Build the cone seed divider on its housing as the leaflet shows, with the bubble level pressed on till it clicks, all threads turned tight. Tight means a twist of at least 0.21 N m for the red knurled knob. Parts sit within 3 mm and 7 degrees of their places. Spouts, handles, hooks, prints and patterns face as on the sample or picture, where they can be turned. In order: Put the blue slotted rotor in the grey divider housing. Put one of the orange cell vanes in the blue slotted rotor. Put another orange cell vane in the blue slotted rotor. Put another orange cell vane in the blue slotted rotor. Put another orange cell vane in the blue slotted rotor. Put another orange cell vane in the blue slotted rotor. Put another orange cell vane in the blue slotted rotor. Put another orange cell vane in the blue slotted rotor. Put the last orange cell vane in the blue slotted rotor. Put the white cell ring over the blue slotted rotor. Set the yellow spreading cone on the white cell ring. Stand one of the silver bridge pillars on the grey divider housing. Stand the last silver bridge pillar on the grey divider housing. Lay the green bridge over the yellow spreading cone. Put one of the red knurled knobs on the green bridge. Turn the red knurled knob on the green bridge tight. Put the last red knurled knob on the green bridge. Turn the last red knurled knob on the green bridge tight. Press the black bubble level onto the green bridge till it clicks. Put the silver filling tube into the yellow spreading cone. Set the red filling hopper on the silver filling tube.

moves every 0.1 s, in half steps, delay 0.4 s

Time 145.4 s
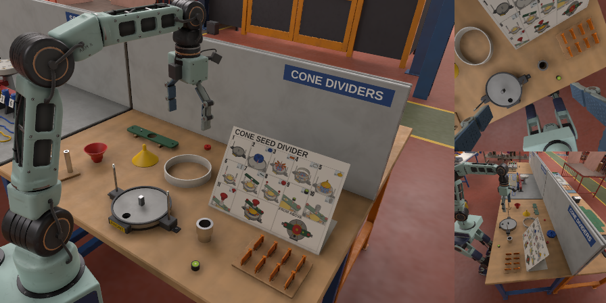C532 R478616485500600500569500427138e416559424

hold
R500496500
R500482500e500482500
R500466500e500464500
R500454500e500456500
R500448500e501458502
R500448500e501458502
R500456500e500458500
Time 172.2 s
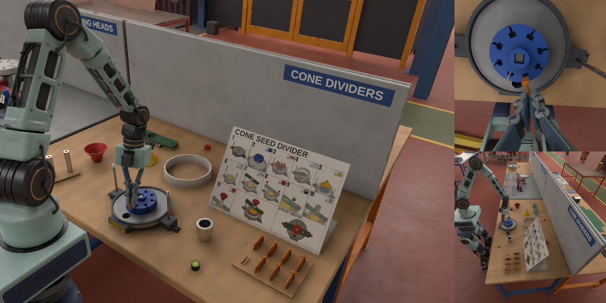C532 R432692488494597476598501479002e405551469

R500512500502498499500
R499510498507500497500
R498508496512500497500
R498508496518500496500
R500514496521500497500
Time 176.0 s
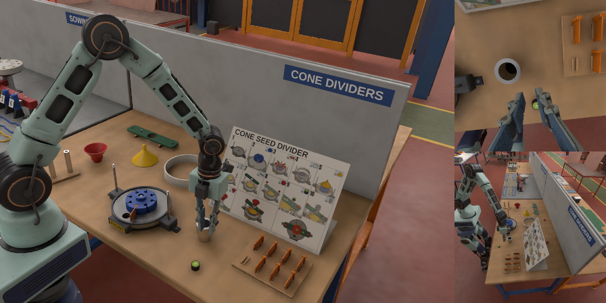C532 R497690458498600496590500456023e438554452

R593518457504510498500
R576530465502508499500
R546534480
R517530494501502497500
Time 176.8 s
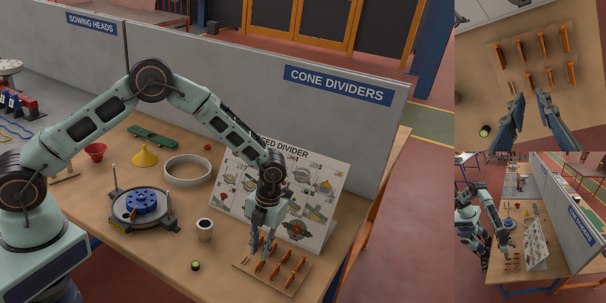C532 R533696442499600500583501444023e463573443

hold
hold
R500512500
R500524500
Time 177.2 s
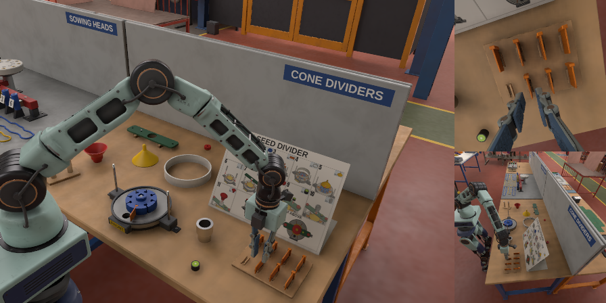C532 R533697442500600500583500444023e464574443

R500538500
R500546500
R500538500
R500524500
hold
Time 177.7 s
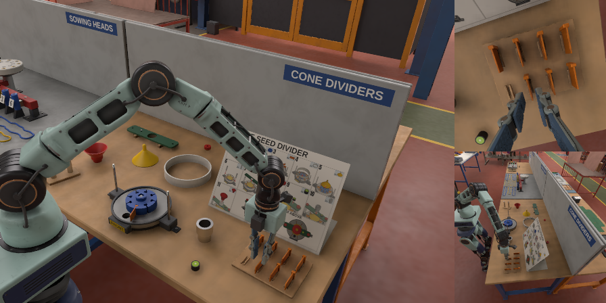C532 R533700442500600500583500444023e465575443

hold
R500500500500500500477
hold
hold
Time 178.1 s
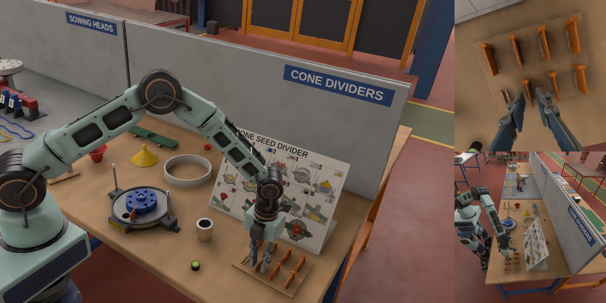C532 R533708442500600500583500444023e467580443

hold
hold
hold
R500486500
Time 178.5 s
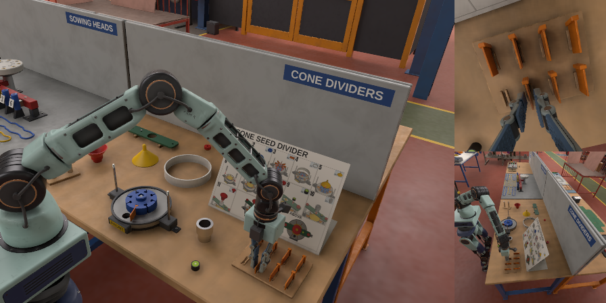C532 R533708442500600500583500444011e468580443

R497472499
R479452503499494498500e471460509
R458442509497486499500
R431446513497478499500
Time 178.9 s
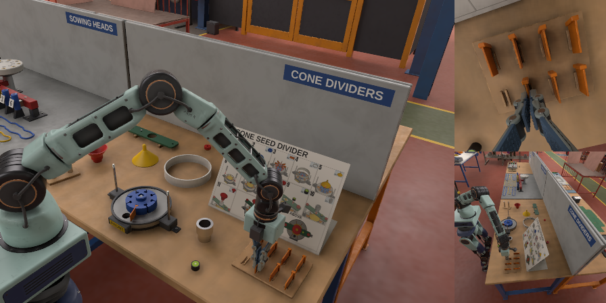C532 R533708442500600500583500444002e467579443

R408462516496470500500
R396474519496466500500
R393478523496466500500
R395482526496466502500
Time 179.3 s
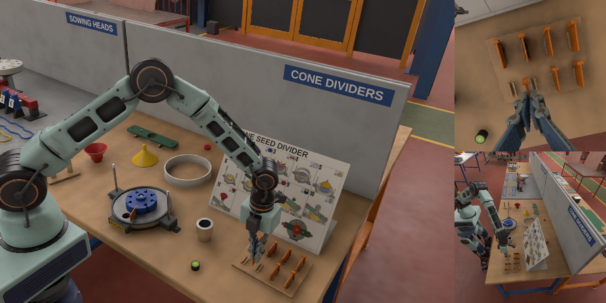C532 R529699443501600500585499448002e461572445

R397482530495464503500
R398480538494464501500
R399478544494464501500
R406480550494466501500
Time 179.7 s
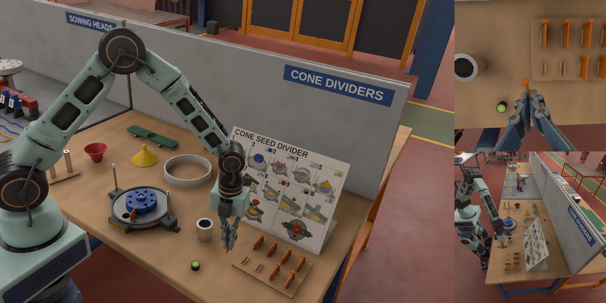C532 R508692446503600497595496469002e447557445

R411482554495466503500
R412480562495464503500
R415480568495464503500
R421480571495466503500
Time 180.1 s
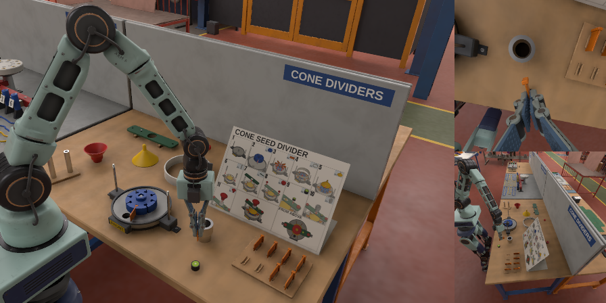C532 R485688454505600494600495496002e431547446

R426482576495468503500
R427492580495466503500
R430504580495466503500e473508535
R445530565496474502500
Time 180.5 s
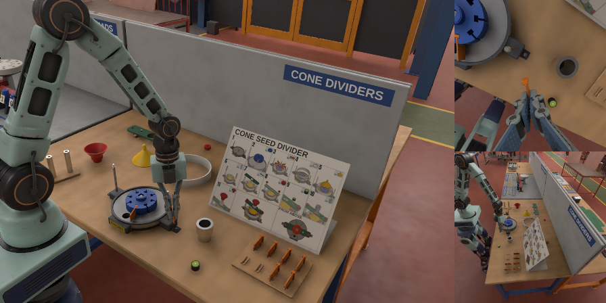C532 R466683467506599491597496523002e418543447

R458552547498482501500
R480550523499490503500
R493536508501496502500
R498520501
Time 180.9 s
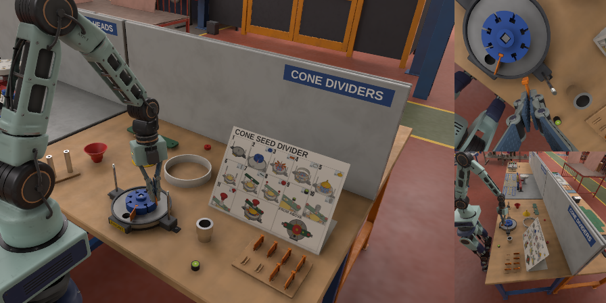C532 R449682486508599488587499549002e410544455

R499510498
R502504499
hold
hold
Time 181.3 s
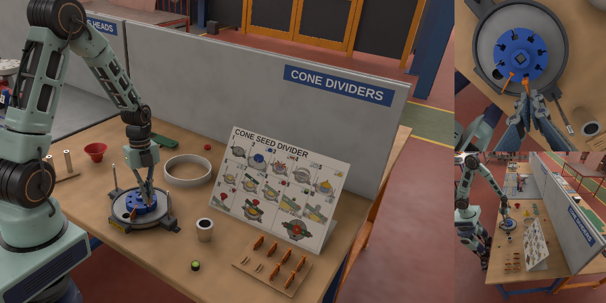C532 R445692490508599488584500555002e411548462

hold
R500508500
R500514500
R501516502
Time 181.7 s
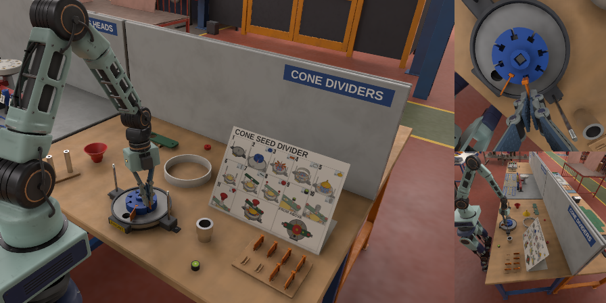C532 R445692490508599488584500555002e412548462

R500514500
R501510497504500505500
R503508496510500506500
R503510496516500510500
R503514496519500511500
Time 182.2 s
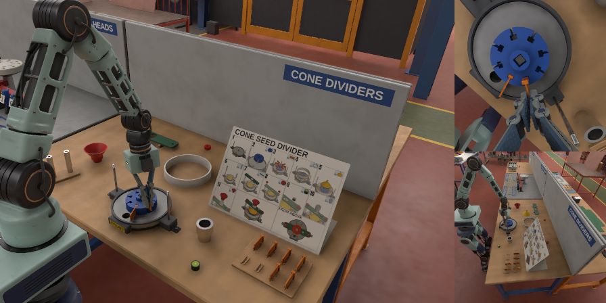C532 R445695490508599488584500555002e413550465

R503520496512500507500
R501528497
R498526501501502502500
R500518500
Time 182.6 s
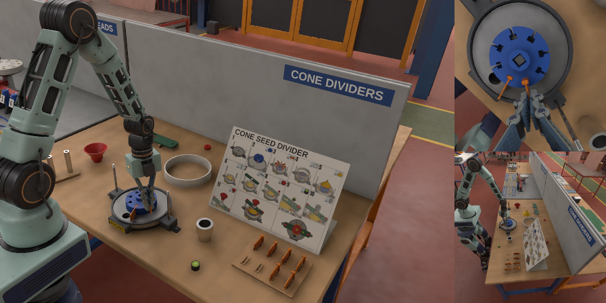C532 R445697490504600494584500555002e418549462

R502508499500500500500
hold
hold
R500502500500500500517
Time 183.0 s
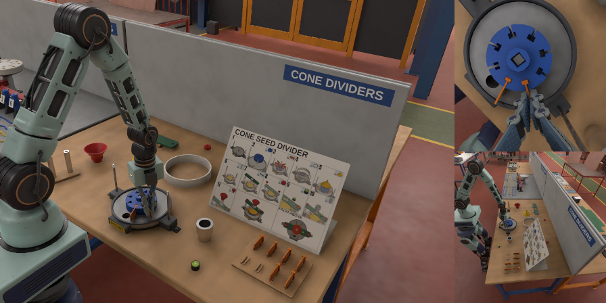C532 R445702489500600500584500554002e425552461

hold
hold
hold
R500500500
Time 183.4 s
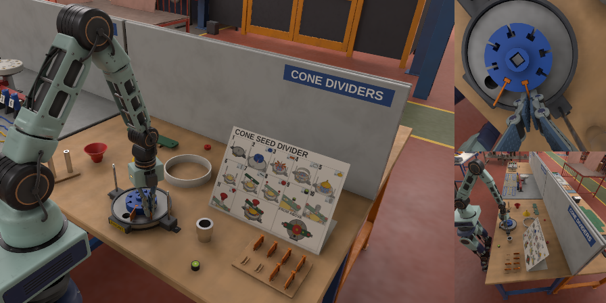C532 R446703489500600500584500554002e425552462

hold
hold
hold
R500488500
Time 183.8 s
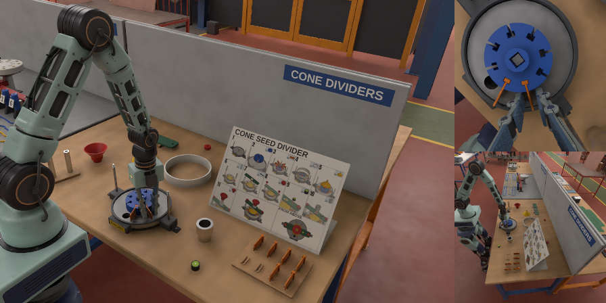C532 R446703489500600500584500554023e425552462

R500472500
R500452500
R502436499
R507418497500502500500
R515404495500506500500
R537406489498514501500
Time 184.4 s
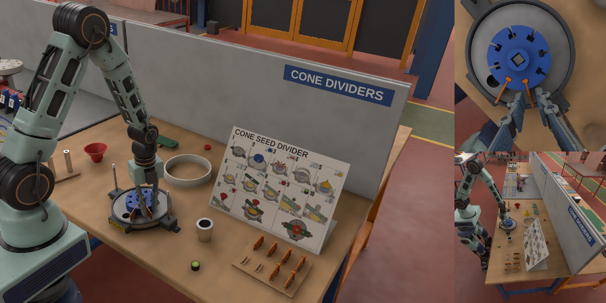C532 R446699489500600500584500554023e424551460

R558420483498522501500
R581450479498530501500
R592478473500536500500
R598502473500538500500
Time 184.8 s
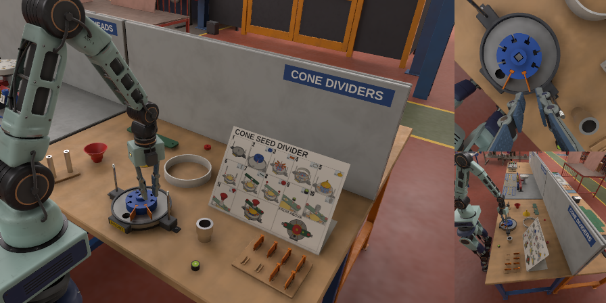C532 R449678488500600500587499550023e414541445

R595518472500536500500
R595526472499536498500e552528530
R595526472499536498500e552532530
R595526472499536498500
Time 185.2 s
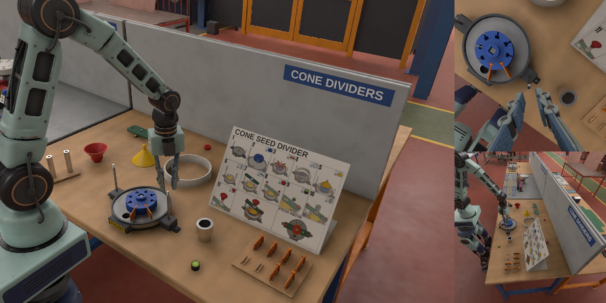C532 R465671483500600500595500530023e416540442

R593526473499536498500
R595526472501536497500
R593526473501536497500
R593526473499536498500
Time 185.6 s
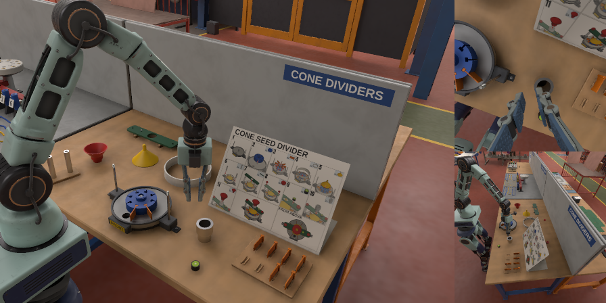C532 R488677477499600500600501501023e431548449

R595526472500536500500
R593528473501534497500
R593532473501534497500
R578540478499530498500
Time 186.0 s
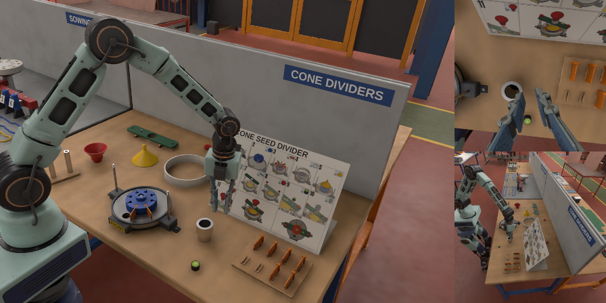C532 R507682471500600500597500476023e441555451

R562548481499524498500
R537544489501516497500
R515532495
R503516501
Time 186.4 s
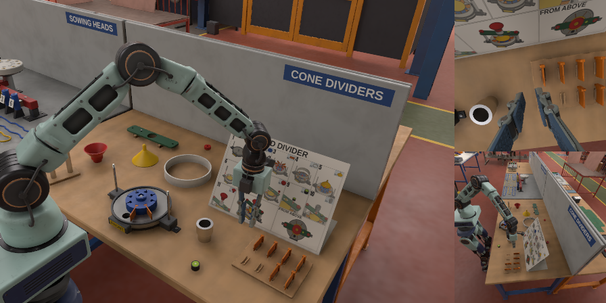C532 R529690465499600500587501450023e457571452

R501506502
hold
hold
hold
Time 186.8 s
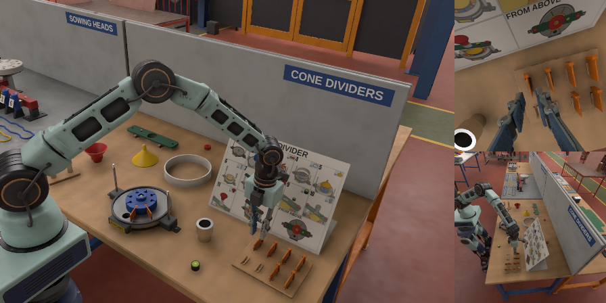C532 R534697464500600500583500444023e462577452

hold
R500510500
R500524500
R500540500
R500544500
R500536500
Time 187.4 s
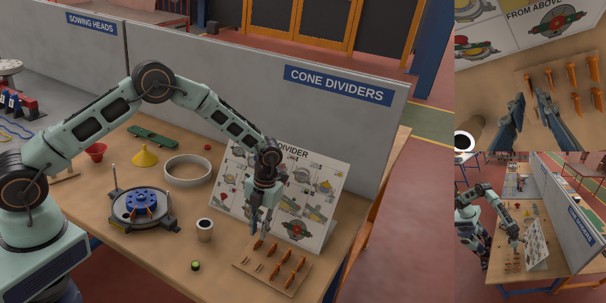C532 R534698464500600500583500444023e462578453

R500522500
R500510500
hold
hold
